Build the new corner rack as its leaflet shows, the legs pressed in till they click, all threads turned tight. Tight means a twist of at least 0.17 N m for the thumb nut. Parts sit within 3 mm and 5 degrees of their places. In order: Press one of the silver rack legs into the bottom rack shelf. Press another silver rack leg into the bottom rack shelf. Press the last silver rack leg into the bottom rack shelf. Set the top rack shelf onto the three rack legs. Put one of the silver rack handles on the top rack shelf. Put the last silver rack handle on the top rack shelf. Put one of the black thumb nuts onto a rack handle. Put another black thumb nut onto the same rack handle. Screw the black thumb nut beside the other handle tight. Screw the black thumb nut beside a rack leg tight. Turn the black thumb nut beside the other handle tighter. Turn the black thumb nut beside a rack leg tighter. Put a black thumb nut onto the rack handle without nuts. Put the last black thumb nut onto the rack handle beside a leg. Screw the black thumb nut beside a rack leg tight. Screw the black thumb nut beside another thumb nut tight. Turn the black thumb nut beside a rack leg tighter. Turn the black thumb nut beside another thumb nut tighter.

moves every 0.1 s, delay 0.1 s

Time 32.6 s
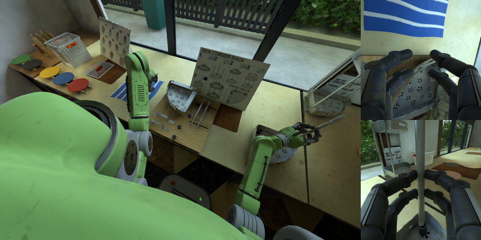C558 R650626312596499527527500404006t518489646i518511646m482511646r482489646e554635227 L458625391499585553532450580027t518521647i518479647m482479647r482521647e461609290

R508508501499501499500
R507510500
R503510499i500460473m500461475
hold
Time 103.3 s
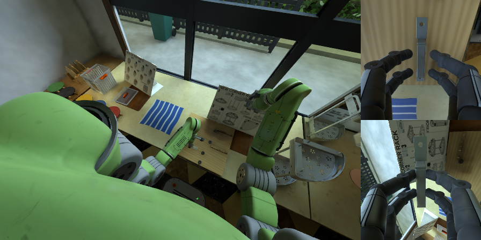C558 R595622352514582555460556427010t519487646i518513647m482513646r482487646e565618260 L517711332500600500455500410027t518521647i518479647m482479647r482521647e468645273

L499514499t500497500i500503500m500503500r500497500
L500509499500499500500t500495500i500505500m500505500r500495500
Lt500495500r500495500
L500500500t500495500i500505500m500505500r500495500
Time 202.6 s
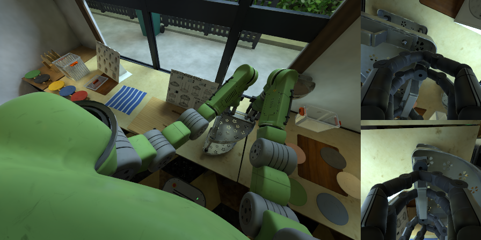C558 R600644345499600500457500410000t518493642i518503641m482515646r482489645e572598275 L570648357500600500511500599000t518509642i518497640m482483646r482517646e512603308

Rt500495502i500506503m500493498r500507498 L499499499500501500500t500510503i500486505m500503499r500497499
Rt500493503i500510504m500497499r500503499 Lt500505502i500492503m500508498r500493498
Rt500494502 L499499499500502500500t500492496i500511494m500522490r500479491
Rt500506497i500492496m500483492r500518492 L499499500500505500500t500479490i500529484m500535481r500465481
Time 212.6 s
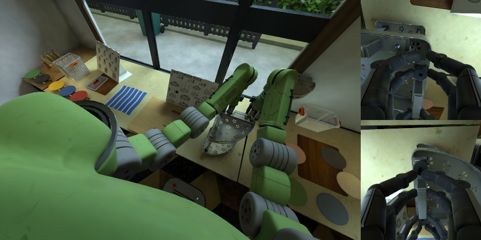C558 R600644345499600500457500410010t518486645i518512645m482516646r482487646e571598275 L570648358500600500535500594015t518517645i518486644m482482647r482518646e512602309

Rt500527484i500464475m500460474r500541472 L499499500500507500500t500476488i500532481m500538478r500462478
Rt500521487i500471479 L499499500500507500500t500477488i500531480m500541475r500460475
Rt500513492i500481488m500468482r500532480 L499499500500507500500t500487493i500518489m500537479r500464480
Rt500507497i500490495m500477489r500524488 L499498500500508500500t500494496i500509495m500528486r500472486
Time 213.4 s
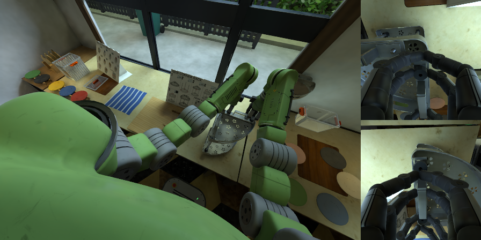C558 R600644345500600500457500410001t518489643i518507643m482516646r482488646e571598275 L570648359500600500553500585002t518512642i518494642m482483646r482518646e513600309

Rt500510496i500487494m500479491r500521490 L499498500500508500500t500494498i500508496m500520492r500479492
Rt500523488i500469481m500465480r500535478 L499499500500507500500t500478489i500528483m500535480r500464481
Rt500527485i500465476m500460474r500540472 L499499500500507500500t500473486i500535477m500541474r500458475
Rt500517490i500476484m500464478r500536477 L499499500500508500500t500483490i500523485r500459475
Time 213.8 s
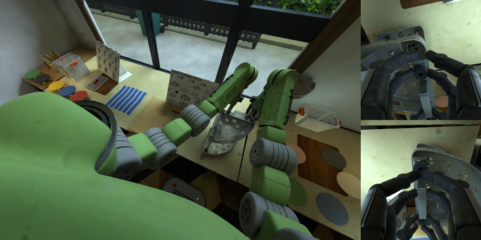C558 R600644345499600500457500410000t518493642i518503641m482514646r482488646e571598275 L570648360500600499562501578000t518508641i518498639m482483646r482517646e513599309

Rt500510494i500485491m500472485r500528484 L499499500500506500500t500491495i500513493m500533482r500468482
Rt500503498i500494497m500481492r500520491 L498499500500504500500t500497498i500505498m500525488r500476488
Rt500496501i500504502m500491497r500510496 Lt500500499i500501500m500521491r500479491
Rt500492503i500510505m500498500r500504499 L497499499501500500500t500507502i500490504m500510496r500490496
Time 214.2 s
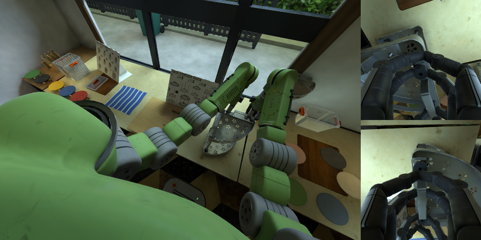C558 R599644345499600500457500410000t518492642i518503641m482514646r482488646e571598275 L571648360500600499568501573000t518509641i518498639m482484646r482517646e513599310

Rm500497499 L497499499501499500500t500515505i500479507m500497500r500502500
Rt500502499i500498499m500488495r500513495 L498499499t500516505i500477507m500494501r500505501
Rt500517492i500477487m500472486r500529485 Lt500511503i500484504m500493501r500505501
Rt500528484i500464474m500460473r500541471 Lt500504501i500493502m500494501r500505501
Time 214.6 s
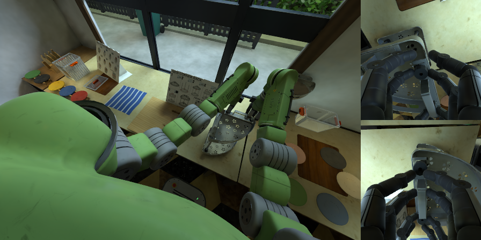C558 R600644345499600500457500410005t518488644i518509644m482515646r482487646e572598275 L571648360500600500568500574029t518524646i518478646m482480646r482521646e513599309

Rt500521488i500472480m500461475r500540473 Lt500500501i500499500m500498500r500502500
Rt500513493i500482489m500469483r500532481 Lt500499500
Rt500506497i500490495m500478489r500523488
Rt500499500i500499500m500487495r500514494 Lt500499500i500501500
Rt500492503i500509504m500497499r500504499 L498499499500498500500t500499500
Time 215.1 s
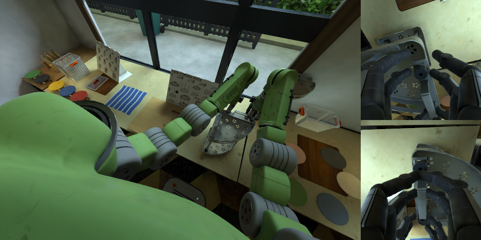C558 R600644345500600500457500410000t518493642i518504641m482514646r482488646e571598275 L571648360500600500568500574033t518525646i518475646m482476647r482523647e513599309

Ri500510504m500497499r500504499 L497499497500483499500i500501500
Rt500497501i500505502m500493498r500508497 L495499494500464499500t500499500i500501500
Rt500513494i500484491m500476489r500524488 L495500492500453500500t500499500i500501500
Rt500525486i500467478m500463477r500538475 L496500492500452500500t500499500i500501500m500502500r500498500
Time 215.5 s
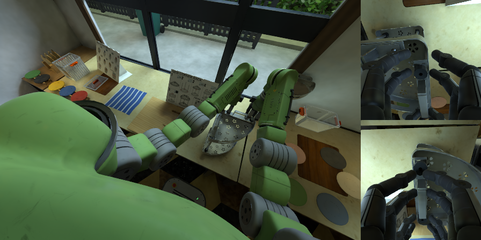C558 R600644345499600500457500410008t518487644i518511645m482515646r482487646e571598275 L570648359501600500537500593032t518524646i518476646m482476647r482523647e512603308

Rt500524486i500467477m500460474r500541472 L498499494500468500500t500493500i500507500m500507500r500493500
Rt500515491i500478486m500466480r500535478 Lt500489500i500511500m500511500r500489500
Rt500509495i500487493m500474487r500527485 Lt500494498i500510497m500509497r500491497
Rt500502499i500496499m500483493r500518492 L498500499499500500500t500486494i500522490m500523490r500477490
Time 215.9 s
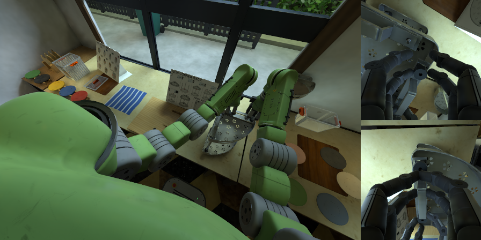C558 R600644345500600500457500410000t518493642i518503641m482514645r482488646e571598275 L569648357500600500500500600016t518516647i518483647m482481647r482519647e512604308

Rt500495502i500506503m500493498r500508497 Lt500479488i500532481m500536479r500464479
Rt500492503i500510504m500497499r500504499 L498499499500501500500t500477487i500531480m500540475r500459475
Rm500497499 Lt500484491i500521487m500538477r500461477
Rt500505498i500494497m500484494r500516493 L499498499500500500500t500491494i500511493m500530484r500469484
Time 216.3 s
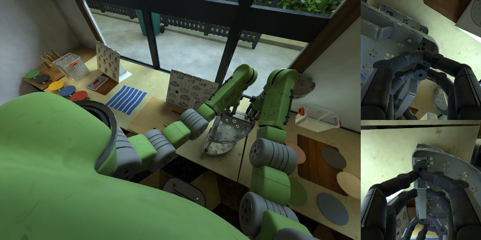C558 R600644345500600500457500410006t518487644i518509644m482516646r482487646e571597275 L569648357500600500500500600000t518507642i518498639m482483646r482517646e512604308

Rt500520490i500474485m500469483r500531482 Lt500498498i500503498m500521490r500478490
Rt500527484i500464475m500460473r500541471 Lt500505501i500493503m500512496r500488496
Rt500519489i500474482m500462476r500539474 Lt500511504i500484506m500502500r500498500
Rt500512494i500483490m500470484r500531482 Lm500503499r500498499
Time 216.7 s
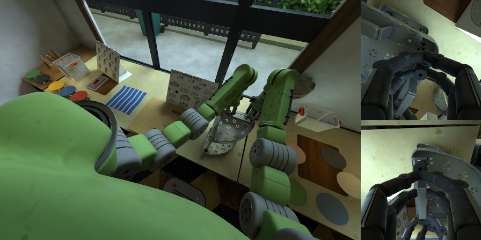C558 R600644345499600500457499410000t518493642i518503640m482514645r482489646e571598275 L569648357500600500500500600000t518510642i518495641m482482646r482518646e512604308

Rt500505497i500492496m500479490r500522489 L498499499500502499500t500499500i500501500m500514495r500486495
Rt500498500i500501501m500488495r500513494 L498499499500505499500t500483492i500523488m500530485r500470485
Rt500492503i500510505m500498500r500503499 L499499500500508500500t500474485i500536477m500541474r500459474
Rm500497499 L499499500500508500500t500480488i500527482m500540475r500460475
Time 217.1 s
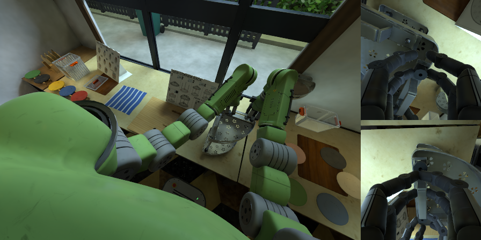C558 R600644345500600500457500410000t518491642i518504641m482515646r482488646e571598275 L569648357501600500505500600000t518508641i518496640m482483646r482518646e512604308

Rt500498501i500504502m500493498r500508497 L499499500501508500500t500489494i500515491m500534481r500466481
Rt500513494i500482490m500476489r500524488 L498499500501508500500t500496498i500506497m500526488r500474488
Rt500525486i500467478m500463477r500537476 L498499500500508500500t500503501i500497502m500517494r500483494
Rt500524486i500467477m500460474r500540472 L499498500500508500500t500510503i500488505m500507498r500493498
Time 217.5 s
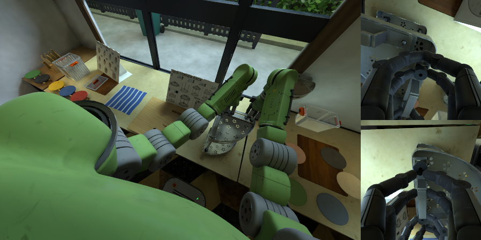C558 R600644345499600500457500410000t518492642i518504641m482515646r482488646e571598275 L569648358500600500517500599000t518508641i518497639m482483646r482517646e512603308

Rt500516491i500478485m500466479r500535478 L499498500500508500500t500512504i500484506m500502499r500498499
Rt500509496i500487493m500474487r500527486 L499499500500508500500t500506503i500491504m500506498r500494498
Rt500502499i500496498m500483493r500518492 L499499500500508500500t500489496i500513494m500523490r500477490
Rt500496502i500505503m500493498r500508497 L499499500500508500500t500476488i500532481m500537479r500463479
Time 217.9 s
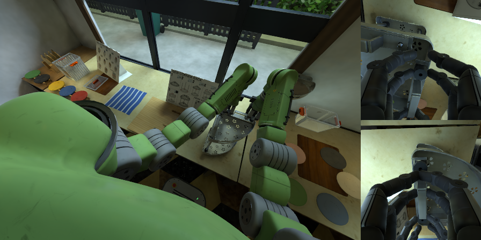C558 R600644345500600500457500410000t518493642i518503641m482514645r482488646e571598275 L570648358500600500529500596018t518518645i518484645m482482646r482518646e512602309

Rt500492503i500510504m500497499r500504499 L499499500500508499500t500476486i500533479m500540475r500460475
Rm500497499r500504499 L499499500500508499500t500486492i500520488m500538477r500462477
Rt500505498i500494497m500484494r500516493 L498499500500508500500t500493497i500510495m500529485r500470485
Rt500520490i500474485m500469483r500531482 L499498500500508500500t500500499i500501500m500521491r500479491
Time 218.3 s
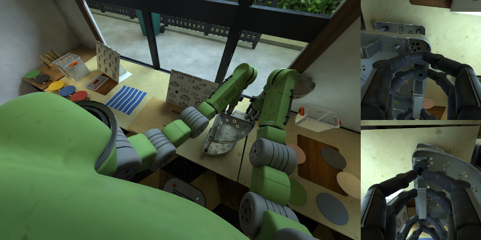C558 R600643345500600500457500410010t518486645i518512645m482516646r482487646e572598275 L570648359501600500540500592000t518507641i518497639m482484645r482517645e512602309

Rt500527484i500464475m500459473r500540472 L499499500500506500500t500506502i500492504m500511496r500488496
Rt500519488i500473481m500462475r500538474 Lt500511504i500486506m500504499r500495499
Rt500512493i500482489m500470483r500530482 Lt500510504i500486506m500503499r500497499
Rt500505497i500491496m500478490r500522489 Lt500510503i500487504m500499500r500501500
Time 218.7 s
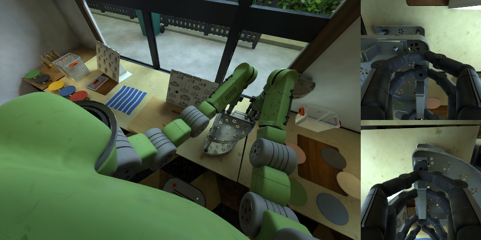C558 R600644345499600500457499410000t518493642i518503641m482514645r482489645e571598274 L570648359500600499546500589011t518515644i518489643m482482646r482518646e512601309

Rt500499501i500501501m500488496r500513495 Lt500507502i500489502m500495500r500504500
Rt500492503i500510505m500497500r500503499 Lr500504500
Ri500510504m500497499 Lm500495501r500504500
Rt500498500i500504501m500493497r500508497 Li500499500m500498500r500502500
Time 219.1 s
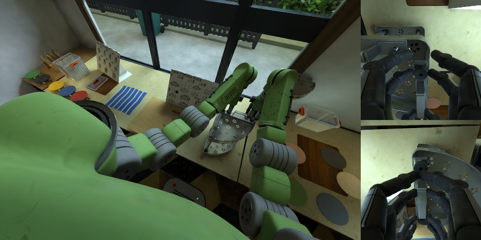C558 R600644345500600500457500410003t518489644i518508644m482515646r482487646e571598275 L570648359500600499546500589031t518524646i518477646m482478646r482522646e512601309

Rt500513494i500482491m500476489r500525488 Lm500499500
Rt500525486i500467478m500463477r500538475
Rt500524486i500467477m500460474r500540472
Rt500518490i500476484m500464478r500537476 Lt500499500i500501500
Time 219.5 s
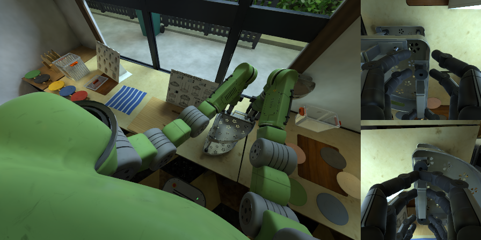C558 R600644345499600500457499410000t518493642i518503641m482514646r482489646e571598275 L570648359500600499546500589032t518524646i518476646m482477646r482523646e512601309

Rt500511495i500484491m500471485r500529484
Rt500507496i500488494m500475488r500525487
Rt500498499i500499499m500485493r500514493
Rt500485503i500516504m500501499r500497499
Rt500478504i500526506m500510501r500487501
Rt500482504m500512501r500486501
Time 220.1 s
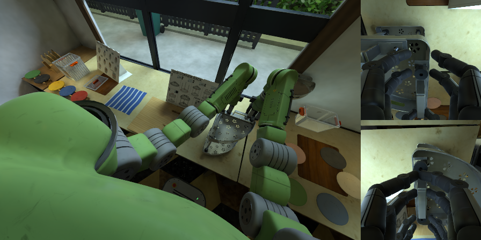C558 R600644345500600500457500410008t518485643i518509643m482515646r482486646e571598275 L570648359500600499546500589030t518523646i518477646m482477646r482523646e512601309

Rt500491502i500514502r500488501
Ri500504500m500505500r500495500
Rt500501500m500501500r500499500
Ri500499500r500501500
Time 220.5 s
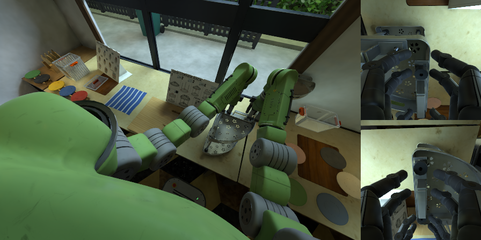C558 R600644345499600500457500410038t518473646i518527647m482525646r482475647e571598275 L570648359500600499546500589030t518523646i518477646m482477646r482523646e512601309

Rt500502500m500499500
Ri500498500
hold
Rt500501500
hold
Rt500501500i500499500
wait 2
R509498494 L498491498500499500500t500504500i500496500m500496500r500504500
R519498489500499499500t500502500i500498500m500499500r500502500 L499484498
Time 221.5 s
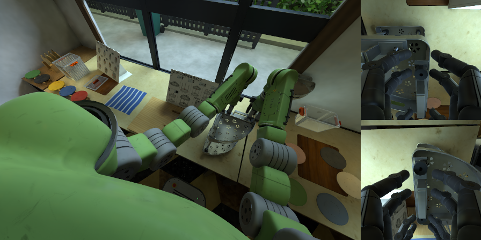C558 R601643344500600500457500410035t518475646i518525647m482525646r482475647e572597274 L570647359500600499545501589031t518524646i518476646m482476646r482524646e513601309

R520499489500492499500t500504499i500493498m500494498r500507498 L505485496501498500500
R516500493500482499500t500501500i500498500m500499500r500501500 L510491494
R510500498500472500500t500505499i500492498m500492498r500508498 L514496492
R503501503500466500500t500499501i500502501m500502501r500498501 L515499491500499500500
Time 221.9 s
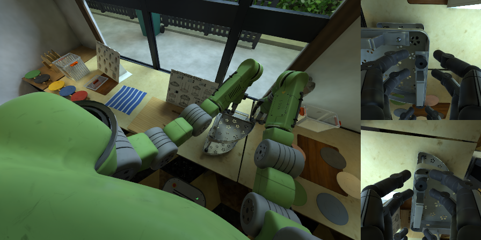C558 R608644342500600500481500402027t518477646i518521646m482522646r482479646e575596273 L574643357500600500544500590038t518527646i518473646m482473646r482527646e515597309

R499501505501465500500 L514499492
R498501504501466500500 L512499493t500498500i500502500m500502500r500498500
R498501503500473499500 L506499495t500496500i500504500m500504500r500495500
R498503502500481499500 L500500497500499500500t500496500
